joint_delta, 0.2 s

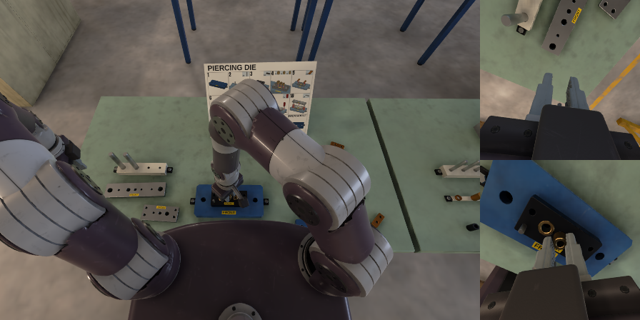R joints -43 39 33 101 1 6 -3, 301 37 934, 0 0 -100, 70 -71 0, 19. L joints 47 23 31 91 -1 36 -119, 329 481 1074, -1 0 -100, -96 -29 1, 23. Torso joints 861. Base. Head -1 61. Camera 7 2 1719, 48 -1 -88, -1 -100 0

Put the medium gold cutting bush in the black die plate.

R500508502495498495502481 B500500500 E500500
